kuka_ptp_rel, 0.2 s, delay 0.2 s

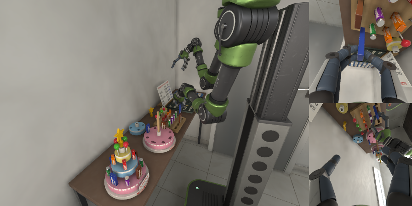R joints 57 16 131 -132 107 19, 409 -439 1262, 31 53 -79, -87 50 0, 100, tips 0 -59 146, 12 58 147, -12 58 147. L joints -62 11 85 -25 -53 -103, 357 -305 978, -4 -52 -85, 100 -6 0, 9, tips 0 14 145, 12 -13 147, -12 -12 147. Torso joints 785. Base. Camera 172 773 1514, 32 -85 -42, -94 -34 -5

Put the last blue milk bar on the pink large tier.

R: GRIP(100.1)
L: PTP_REL {A1 2.64, A2 -2.15, A3 5.70, A4 -2.31, A5 -6.74, A6 2.64}
L: GRIP(0.0)
